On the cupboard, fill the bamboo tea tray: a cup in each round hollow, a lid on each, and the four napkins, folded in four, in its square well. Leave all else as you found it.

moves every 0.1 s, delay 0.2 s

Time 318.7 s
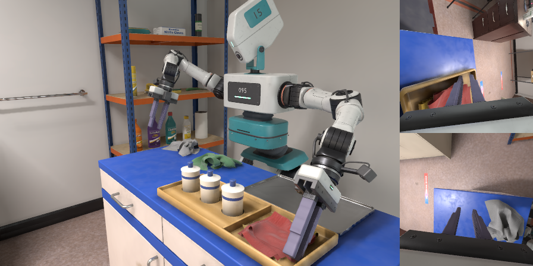C515 R450579569471594481578535552035e469504656 L545603373452574454442433454020e614542469

L501488501
L501486501
L501490500499501499504
L500495500498505495500
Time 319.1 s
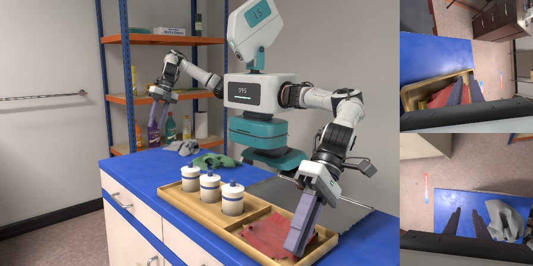C515 R450580569471594481578534552035e469504656 L546600373452574454442433454020e615541469

L500498500497509491506
L499499500496511489500
L499500501496512488503
L499501501496512488500
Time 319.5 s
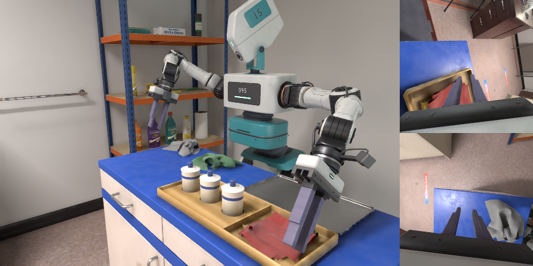C515 R450580569471594481578534552035e469504656 L546598373455577455432438462026e613540469

L498501501496512489500
L498501502496512489500
L499500502496512488505
L498500501496512488500
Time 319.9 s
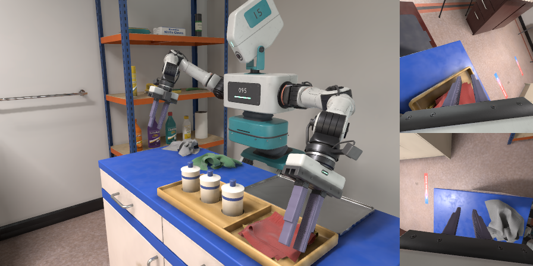C515 R450580569471594481578534552035e469504656 L545598374461582458416449480029e607539469

L497501502496512489500
L497501502496511489500
L498500502496511488505
L496501503496512488500
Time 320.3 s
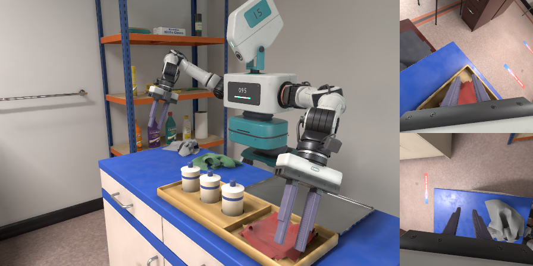C515 R450580569471594481578534552035e469504656 L544598375468586460407464499034e600539469

L496502502496512488500
L497502502496512488500
L496502503496512489504
L496501503496511489500
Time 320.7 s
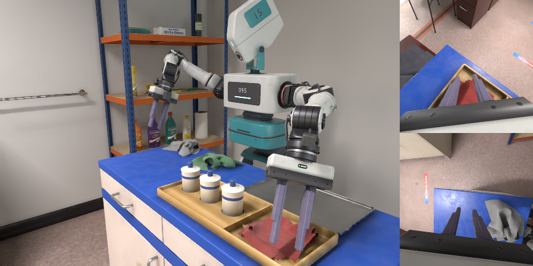C515 R450579569471594481578534552035e469504656 L543599376476588459403482518039e594538470

L495501503496511489500
L497501501498507493500
hold
hold
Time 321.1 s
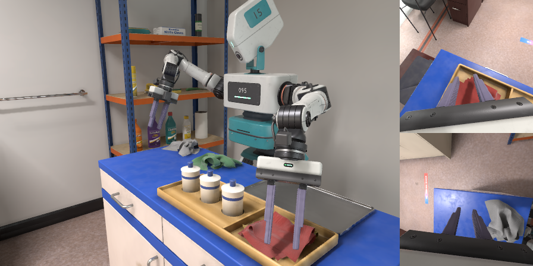C515 R450580569471594481578534552035e469504656 L541599377484589457406500535043e590538471

hold
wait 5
L500503500
L500506501500500501500
L500508501
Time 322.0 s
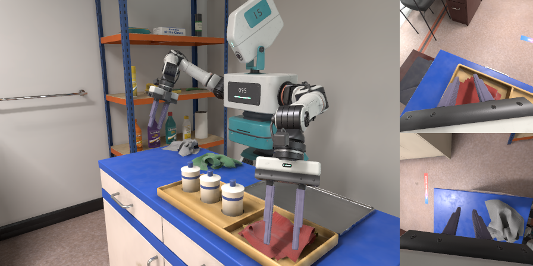C515 R450580569471594481578534552035e469504656 L541599377484589458406500535043e588538471

L501507500500500501500
L500507500
L499507500500500501500
hold
